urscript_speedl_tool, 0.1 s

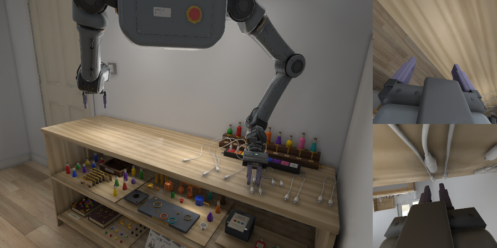R 270 439 759, -22 58 -79, 96 0 -27, 23. L -511 273 1264, 0 100 0, 98 0 21, 94. Base. Camera 479, 1 28 96, 100 -3 0

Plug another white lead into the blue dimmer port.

speedl(in_tool([0.032, 0.002, 0.017, 0.00, 0.00, 0.00]), a=5) # right
rq_move(191) # right
speedl(in_tool([0.000, 0.000, 0.000, 0.00, 0.00, 0.00]), a=5) # left
rq_move(0) # left
set_base([0.000, 0.000, 0.00])
